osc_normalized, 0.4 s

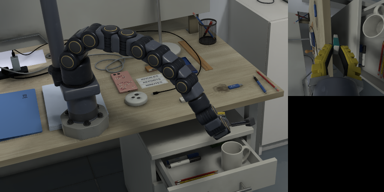R 445 -162 259, 44 80 -41, -12 -40 -91, 10. Camera -156 -1345 1170, 23 82 -52, 95 -31 -7

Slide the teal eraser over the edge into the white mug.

[0.091, 0.019, -0.138, -0.440, 0.110, 0.023, 0.79]
